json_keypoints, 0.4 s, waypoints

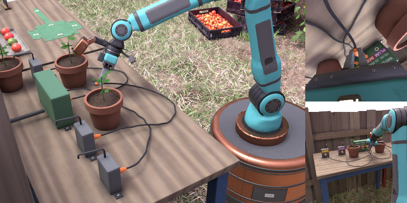R 794 -288 883, 55 2 -83, 44 84 31, 13. Camera 1392 873 1661, -49 -66 -57, -79 61 -2
{"arm": {"points": [727.9, -290.9, 983.5, 786.6, -301.9, 878.2, 801.1, -273.9, 888.6]}}

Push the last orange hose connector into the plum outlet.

{"arm": {"points": [826.4, -326.9, 976.6, 888.0, -298.2, 877.2, 890.1, -280.2, 885.8]}}
